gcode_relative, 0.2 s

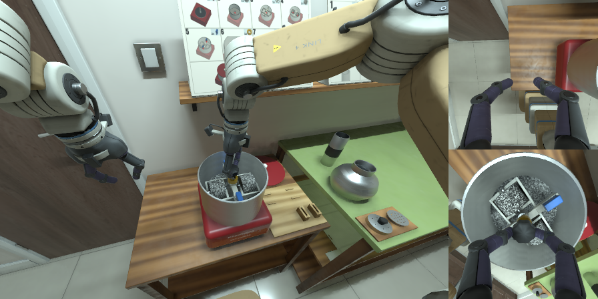R 429 -129 273, 1 1 -100, 79 -61 0, 31, tips 0 -23 145, 0 24 146. L 420 164 326, 24 2 -97, 3 -100 -2, 35, tips 0 26 146, 0 -26 147. Base. Head -14 38. Camera 112 -21 615, 76 -19 -62, -24 -97 0

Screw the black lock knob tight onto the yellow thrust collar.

T1 G91 G1 X-0.8 Y-0.5 Z-4.3 A-0.4 B0.2 C0.0 S16.1
T2 G91 G1 X0.0 Y0.0 Z0.0 A0.0 B0.0 C0.0 S36.0
